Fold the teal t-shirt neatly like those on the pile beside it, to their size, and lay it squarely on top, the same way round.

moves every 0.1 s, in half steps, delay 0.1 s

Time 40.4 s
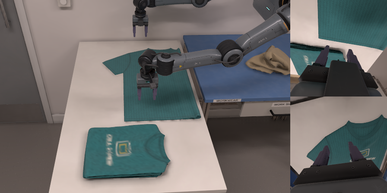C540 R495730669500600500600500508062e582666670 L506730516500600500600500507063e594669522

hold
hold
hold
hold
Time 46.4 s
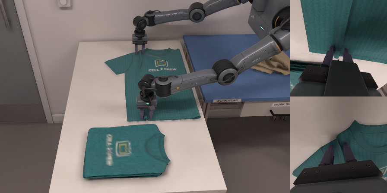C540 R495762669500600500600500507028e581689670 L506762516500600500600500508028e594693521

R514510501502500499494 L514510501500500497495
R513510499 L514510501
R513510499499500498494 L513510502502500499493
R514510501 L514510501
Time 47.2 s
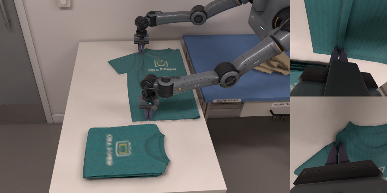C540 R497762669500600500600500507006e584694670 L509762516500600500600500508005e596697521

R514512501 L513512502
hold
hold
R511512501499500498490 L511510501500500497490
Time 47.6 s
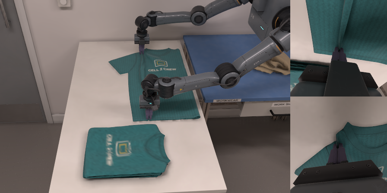C540 R498762669500600500600500507005e584694670 L509762516499600500600501508004e597698522

hold
hold
R510512499502500499500
hold
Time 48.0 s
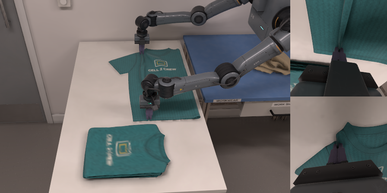C540 R498762669499600500600501507005e584695670 L510762516500600500600500508004e597698522

hold
R511504501 L511504501
R515496502 L513496499500500500500
R517486504500500500500 L516486500
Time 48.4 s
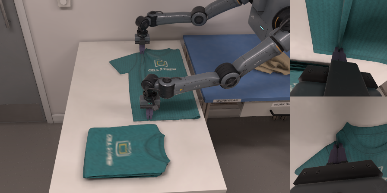C540 R499762669500600500600500507005e585695670 L511762516500600500600500508004e598699522

R515478502500500503500 L516478500500500503500
R518476503 L517476501
R524478503498500501500 L524480500
R524484503 L524484500500500500500
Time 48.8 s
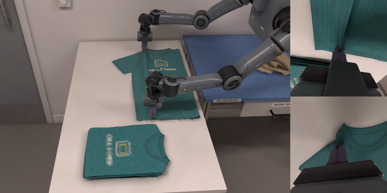C540 R503757670498600500600502507005e588700668 L514757516498600500600502508004e601703524

R520490501500500500500 L518488500
R510494502 L511494501500500500500
R503498500
hold
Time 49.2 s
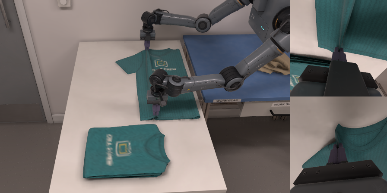C540 R507755670498600499600502507005e591704665 L518755516498600500600502507004e604707527

hold
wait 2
R500498500 L500498500
R500488500e503490500 L500488500e502490499
R500472500e501472502 L500472500e502472499
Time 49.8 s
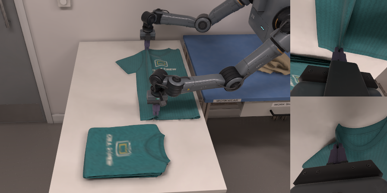C540 R507755670498600499600502507005e591704665 L518755516498600500600502507004e604707527

R498456501501500502500e500460500 L499456498e500460500
R498448501e499458496 L499448498e500458503
R500452500e499458496 L498452501e500458503
R500456500e499458498 L500458500e500458500
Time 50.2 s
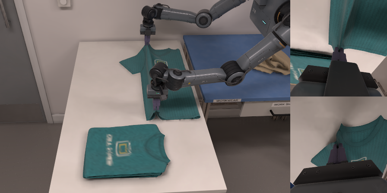C540 R506745670497600500600503507005e591696665 L518745516498600500600502507004e604700528

R501462502e501460502 L500462500e500460497
R500472500e502462506 L500472500e503460495
L500488500e502478496
Le500496497
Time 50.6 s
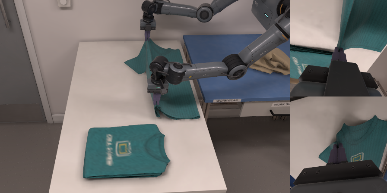C540 R506738670498600500600502507005e592687665 L518738517498600500600502507004e604690527

hold
hold
hold
hold
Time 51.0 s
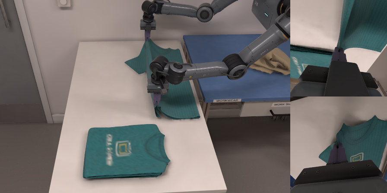C540 R507738670498600500600502507005e592687665 L518738516498600500600502507004e605690527

hold
hold
hold
hold
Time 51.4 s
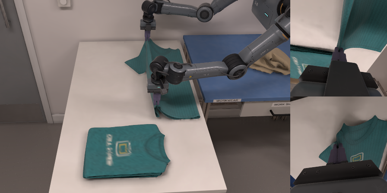C540 R507738670498600500600502507005e592687665 L518738516498600500600502507004e604690527

hold
hold
hold
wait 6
Le511510504
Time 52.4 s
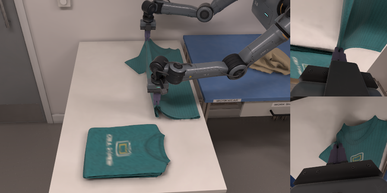C540 R507738670498600500600502507005e592687665 L518738516498600500600502507004e604690527

hold
Le514512504
L500500500498500501500
L500500500
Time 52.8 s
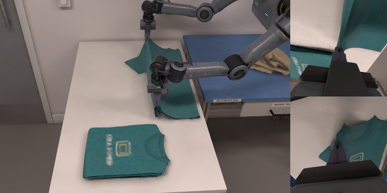C540 R507738670497600500600503507005e592687665 L518738516498600500600502507004e607692528

Le508508501
hold
hold
Re510510494
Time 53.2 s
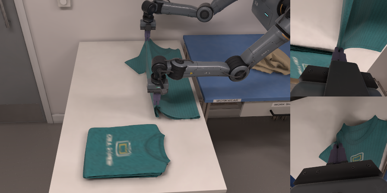C540 R507738670498600500600502507005e592687665 L518738516498600500600502507004e608693528

Re518518490
Re518520490
Re515516492
Re514514495
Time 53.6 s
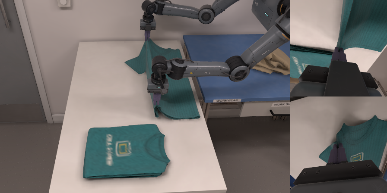C540 R507738670498600500600502507005e594689663 L518738516498600500600502507004e608693528

hold
Re510510496
hold
hold
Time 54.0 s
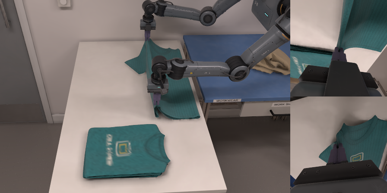C540 R506738670498600500600502507005e597692663 L518738516498600500600502507004e608693528

Re506504500
hold
R500498500 L502498499
R503492500501500502500 L506494500500500503500
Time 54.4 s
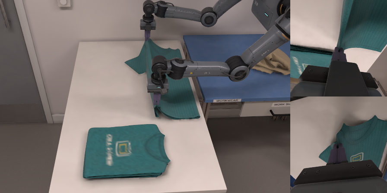C540 R507738670498600500600502507005e598693662 L518738516498600500600502507004e608693528

R507486502500500503500 L507486502
R513482502498500504500 L511480501501500504500
R517474501500500506500e522518504 L516474500500500506500
R520468501499500508500 L523470501498500507500
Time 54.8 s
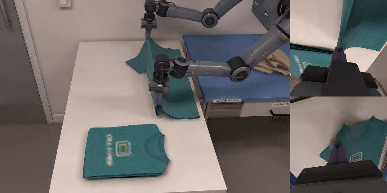C540 R508735670495600499600505507005e600694662 L519735517495600500600505507004e610695529

R528464502501500510500 L527464503499500508500
R532460504501500510500 L532460504501500510500e534522505
R532460504499500508500 L534460502499500508500
R534460502499500508500 L535462501498500510500
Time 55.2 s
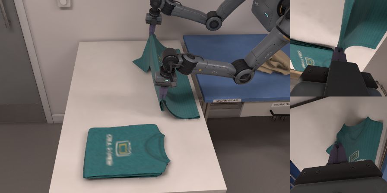C540 R514727671488599500599512507005e606699663 L525727517488599500599512507004e617700531

R535462504499500508500 L537464502498500510500
R539466505499500508500 L540466503499500508500
R541468504498500510500 L540468503499500508500
R540470503498500510500 L540470503499500508500
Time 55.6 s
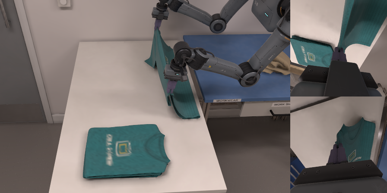C540 R522719671482598499598518507005e613703663 L534719518481598498598519507004e624704532

R540472503499500508500 L542472503499500508500
R542474503499500508500 L542474503501500510500
R544476504501500510500 L542476503501500510500
R544478504501500510500 L544478504498500510500
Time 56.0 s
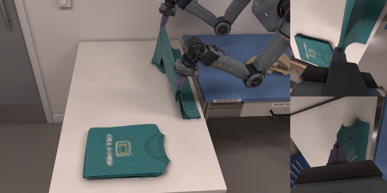C540 R531712672474597498596526507005e621707661 L543713518474597498596526507004e632708535

R544480504499500508500e537514497 L545482503498500510500
R542484503499500508500e539512495 L545484503499500508500
R544486504498500510500e542512490 L544486504499500508500
R545488503498500510500 L544488501499500508500e548510503
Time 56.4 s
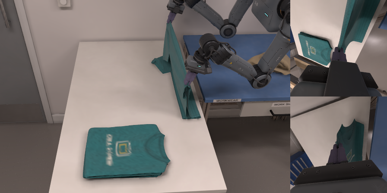C540 R541708673467595498594533507005e630710660 L553708519467594498594533507004e641711538

R544490504499500508500 L544490501499500508500e549510505
R540494503501500510500 L540492503498500510500
R532494504499500508500 L532496504499500508500
R527496503500500506500 L528498502501500507500
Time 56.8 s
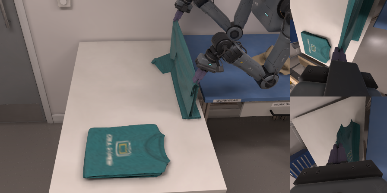C540 R550706673460592497591540507005e640712656 L562706520460592497591540506004e652713540

R520498501500500506500 L520498501500500506500
R514500501501500504500 L514498501498500504500
R508500501500500503500 L508500501
hold
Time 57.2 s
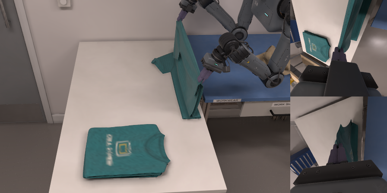C540 R555705674457590496590543507005e645713653 L567706520456590497590544506004e659713543

hold
hold
hold
hold
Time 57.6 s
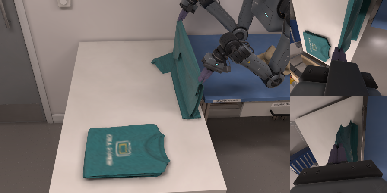C540 R556705674456590496590544507005e646713653 L567706520456590497590544506004e659713543

hold
hold
hold
hold
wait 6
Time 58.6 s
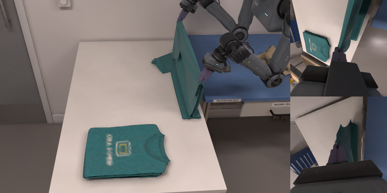C540 R556705674456590496590544507005e646713653 L567706520456590497590544506004e659713543

hold
hold
hold
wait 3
R500504500 L499504498
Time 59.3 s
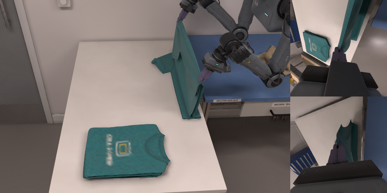C540 R556705674456590496590544507005e646713653 L567706520456590497590544506004e659713543

R499508498502500499500 L499508498
R496514498 L496514498500498497500
R494518500502502496500 L492516499500498494500
R489518499502502493500 L486516499502500493500
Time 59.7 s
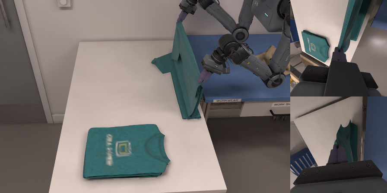C540 R555708674458591497590543507005e647713653 L567708520458591496590542507004e659713543

R482518500501500492500 L480518499502500493500
R475514498501500492500 L472516498501500492500
R468514496501500492500 L468512496501500489500
R463512498499500490500 L465512496501500489500
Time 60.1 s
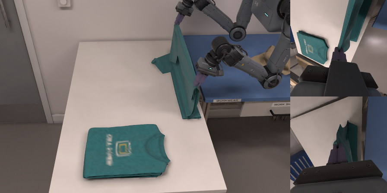C540 R551712673464593498593536507005e643713657 L562712520464593497593536507004e655713540

R463512498501500489500 L463514498501500492500
R466516498502500490500 L466516498501500492500
R470520499502500490500 L472518498501500489500
R472520498501500489500 L473520497501500489500
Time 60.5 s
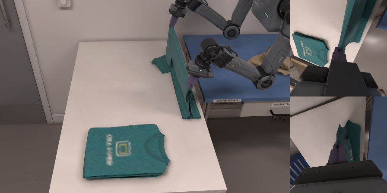C540 R543715673472596499596528507005e635711660 L554715519471596498595529507004e645712537

R473522497501500489500 L473522497501500489500
R475524498501500489500 L475524498501500489500
R476524500501500489500 L475524498501500489500
R475526498501500489500 L475526498501500489500
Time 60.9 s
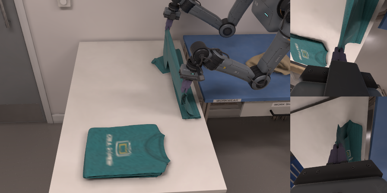C540 R537720672481598499598519507005e628709662 L548720519480598498598520508004e638710535

R475526498501500489500 L475526498501500489500
R475526498501500489500 L476526497501500489500
R476526500501500489500 L476524497501500489500
R476524500501500489500 L476524497501500489500
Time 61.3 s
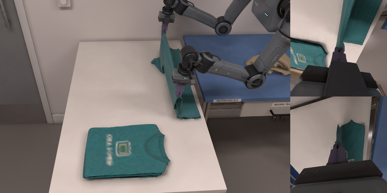C540 R531726672489599500599511507005e621707663 L543726518489599499599511508004e632708533

R476524497501500489500 L475524498501500489500
R476524497501500489500 L475524498501500489500
R475524498501500489500 L475524498501500489500
R476524500501500489500 L477524499501500489500
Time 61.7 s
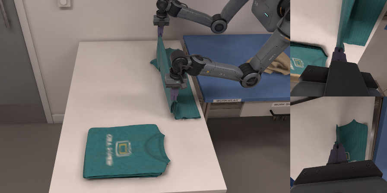C540 R526732672498600500600502507005e614704664 L537732518498600500600502508004e625704531

R479524500501500489500 L479522500501500489500
R483520499502500490500 L483520499502500490500
R486514499502500493500 L485516498502500493500
R489510499500500494500 L490510498500500494500
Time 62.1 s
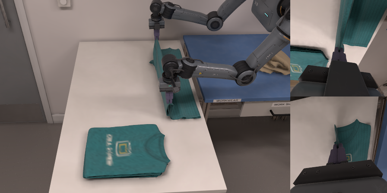C540 R522737671506600501600494507005e607700664 L533737517506600501600494508004e618701530

R493508501 L494506500
R497504500 L497504500
hold
hold
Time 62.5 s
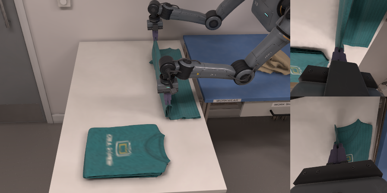C540 R520738671508600501599492507005e605698664 L532738517508600501599492508004e616699530

hold
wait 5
R498504501500500497500 L497504500500500497500
R497510500 L497510500
R492518499500500497500 L494518500500500497500
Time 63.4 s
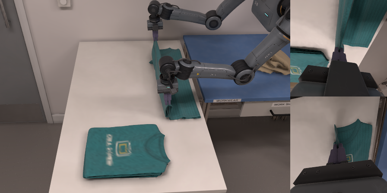C540 R520738671509600501599491507005e605698664 L532738517509600501599491508004e615699529

R490524498500500497500 L493524498499500496500
R486522499500500497500 L485524498
R479518497 L477520499500500497500
R472516498500500497500 L473516500
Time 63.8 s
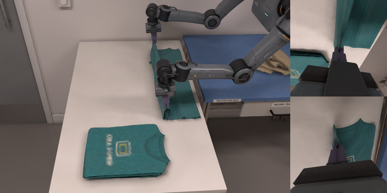C540 R518743671511599501599489507005e602696664 L530743517511599501599489508004e613697529

R469514498 L469512498
R467512499 L468514496
R469514498 L469514498
R472518498500500503500 L472518498
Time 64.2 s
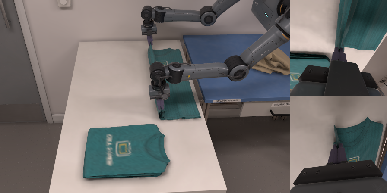C540 R512746670513599501599487507005e595690663 L523747517512599501599488508004e606692528

R472520498500500506500 L472520498500500506500
R475522498499500508500 L475522498499500508500
R477524499499500508500 L477524499499500508500
R477526499500500506500 L477524499500500506500
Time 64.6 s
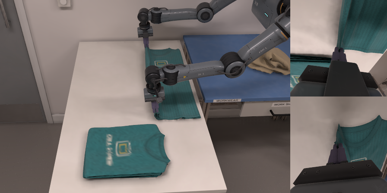C540 R505751670509600501599491508005e590686663 L517751516509600501599491508004e602687527

R476524497500500506500 L479524497500500506500
R479522500 L477522499
R484522500500500503500 L483522499
R487516501 L487516498500500503500
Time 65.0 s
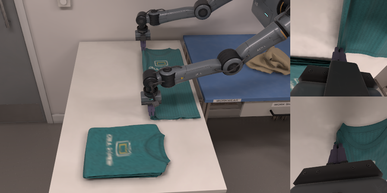C540 R501756669505600500600495507005e586680663 L512756516505600501600495508004e597682526

R492510499 L493510498
hold
hold
L500500500
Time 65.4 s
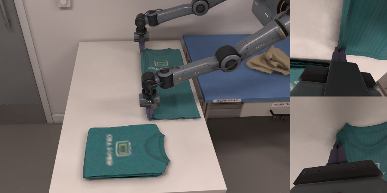C540 R499759669504600500600496507005e582675663 L510759516504600500600496508004e595678526

hold
R500500500501500502513 L498500501500500500514
R496500498500500506500 L494498500500500503500
R493498498498500507527 L492496499498500507528
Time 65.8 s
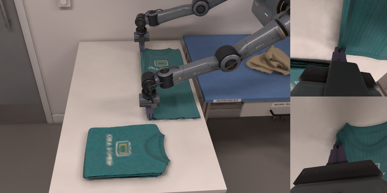C540 R499759669503600500600497507005e583676663 L510759516504600500600496508004e594678526

R489496499499500508500 L492498499498500510500
R487496501499500511525 L489496499499500511531
R489496499499500511500 L489496499499500511500
R492496499499500508500 L489496499499500508500
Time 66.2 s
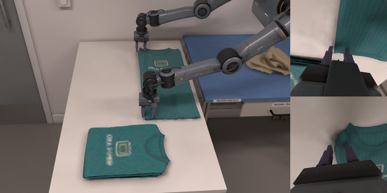C540 R496758669496600499600504507040e586680663 L508758516496600499600504508041e597682526

hold
hold
R499500498501500502500
hold
